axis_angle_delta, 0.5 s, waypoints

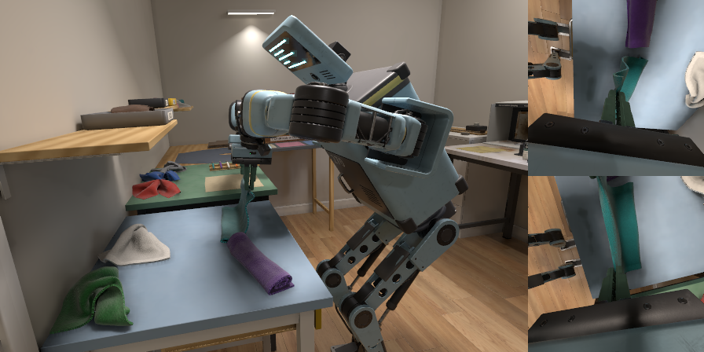R 448 -71 917, 11 21 -97, 99 0 11, 3. L 456 88 910, 11 -11 -99, 99 0 11, 4. Base. Camera 566 949 1162, -17 -95 -25, -98 19 -5

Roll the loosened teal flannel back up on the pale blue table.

right position: -1.0 0.0 -1.1; rotation: 0.25 -0.96 0.08 0.9; gripper: 0.4
left position: -0.9 -0.1 -1.0; rotation: 0.11 -0.99 -0.02 1.0; gripper: 0.4
base: 0.0 0.0 0.0
